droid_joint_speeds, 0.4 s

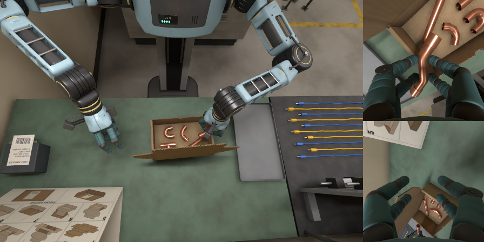R joints 121 66 -122 116 -97 52 31, 536 -231 197, 50 21 -84, -78 -32 -55, 46, tips 19 -31 131, 19 32 131, -19 31 131, -19 -31 131. L joints 72 36 -72 102 -105 98 -63, 474 119 123, 3 -2 -100, -58 -82 0, 14, tips 18 15 130, 19 -15 131, -19 -15 130, -19 15 131. Torso joints 718. Base. Camera 667 -48 795, -31 7 -95, 4 100 6

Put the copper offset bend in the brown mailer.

[0.00, 0.00, 0.00, 0.00, 0.00, 0.00, 0.00, 0.58, 0.000, 0.000, 0.000, 0.000, 0.000, 0.000, 0.000, 0.000, 0.000, 0.000, 0.000, 0.000, -0.01, -0.68, -0.20, -0.60, -0.22, -0.25, -0.11, 1.00, 0.000, 0.000, 0.000, 0.000, 0.000, 0.000, 0.000, 0.000, 0.000, 0.000, 0.000, 0.000, 0.000, 0.000, 0.000, 0.000]
